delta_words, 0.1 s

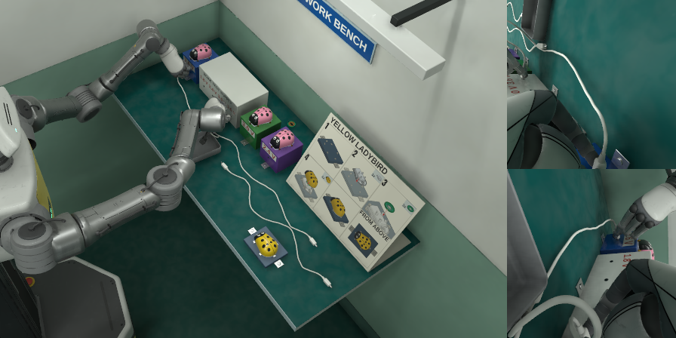R -8 1612 1451, 55 74 39, -56 -2 83, 0, tips 17 40 134, 18 62 136, 7 48 67, -11 47 60. L -174 1611 1679, 39 74 55, -49 -33 81, 0, tips 17 -41 133, 17 -63 136, 7 -49 67, -11 -47 60. Base. Camera 1661, 5 80 60, 100 -6 0

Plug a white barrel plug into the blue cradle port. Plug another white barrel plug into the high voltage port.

R right 11 down 2 away 4 tipaway 0t504529487i505471486m500500501r500500500 L right 8 down 2 away 8 tipaway 0t505476490i506527487m500500500r500501500 B500500500
